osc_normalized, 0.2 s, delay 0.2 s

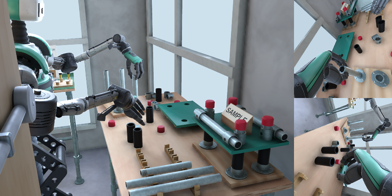R 446 -171 125, 62 7 -78, -7 100 3, 35, tips 15 22 125, 21 72 125, 4 72 125, -13 72 122, -28 74 109. L 534 248 201, -1 1 -100, -65 76 2, 18, tips 17 -31 124, 24 -63 125, 6 -66 125, -10 -40 62, -21 -39 56. Base. Camera 183 -1182 566, 27 91 -32, 96 -29 -3

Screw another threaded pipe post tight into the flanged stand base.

[0.023, -0.276, -0.041, 0.002, 0.200, -0.034, 0.29, 0.000, 0.000, 0.000, 0.000, 0.000, 0.000, 0.000, 0.000, 0.000, 0.000, 0.000, 0.000, 0.000, 0.000, 0.000, -0.002, -0.005, 0.001, -0.006, -0.004, -0.026, 0.47, 0.002, 0.013, 0.001, 0.002, -0.015, 0.003, 0.000, -0.010, 0.001, 0.000, 0.000, 0.000, 0.000, 0.000, 0.000, 0.000, 0.000, 0.000]
